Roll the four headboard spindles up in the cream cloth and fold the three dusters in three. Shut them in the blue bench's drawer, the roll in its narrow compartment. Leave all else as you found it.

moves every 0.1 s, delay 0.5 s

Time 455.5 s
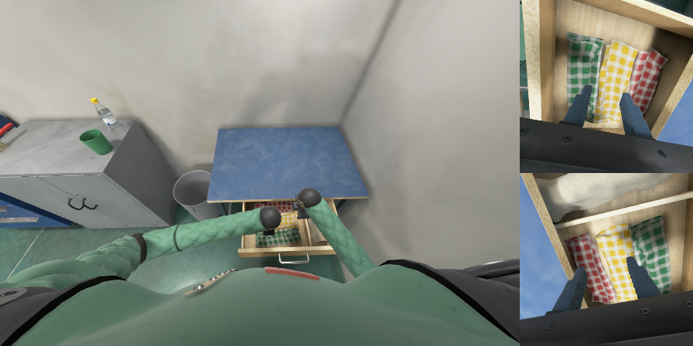C554 R546705340499598518502518402060e612672224 L507708322500598522498478598041e384663285

R512486508501504501504 L523501474503500500500
R513486509501504500500 L524502473504500500500e524510496
R513487509501504500504 L525502474504500500500e525509496
R513488509501504501500 L522503476503500500500
R513489508501503501504 L520503477503500500497
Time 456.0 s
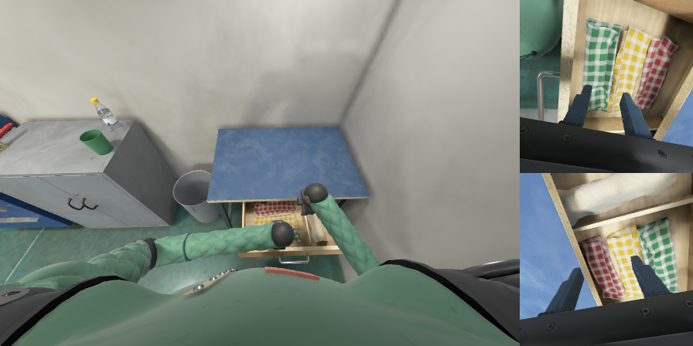C554 R551698343499598522498522402068e613671225 L517707310499596528499472596041e392668282

R512491508501503501500 L516503480503500500500
R510492508501504501504 L514504481503501500500
R508494508501504500500 L510505485503500500500
R508495507500504500504 L507506487502500500500
R507495507500503501500e496502506 L505509488501500500500
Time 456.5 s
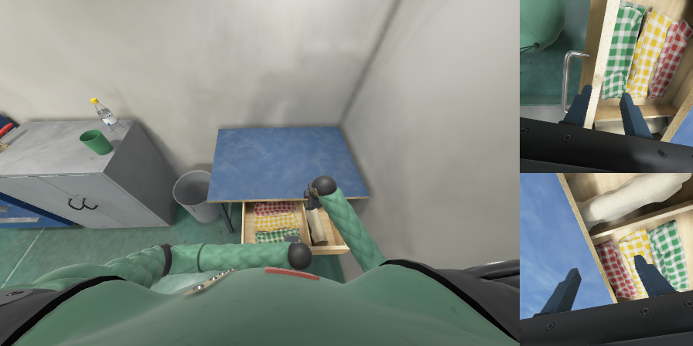C554 R558692348499597523490523403080e614671228 L529708297499594534499466594041e405673278

R507495507500503501504 L505511488501500500500
R507496507500504501500 L505513488502500500500
R506496506500504501504 L505515489
R505496506500504500500 L504517491501500500500
R505497506500504500504 L503518492502500500500
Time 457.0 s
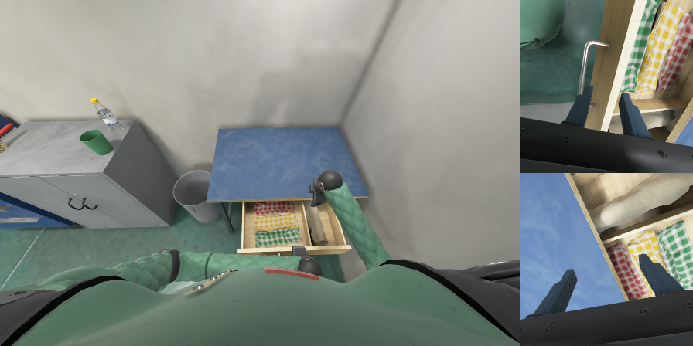C554 R563689353499597524483523404088e615671230 L536712289498592538499462592038e412676274

R504498506500503501500 L501519494e501501499
R503497505500503501500 L500518495
R502498503 L500511498501500499500
hold
hold
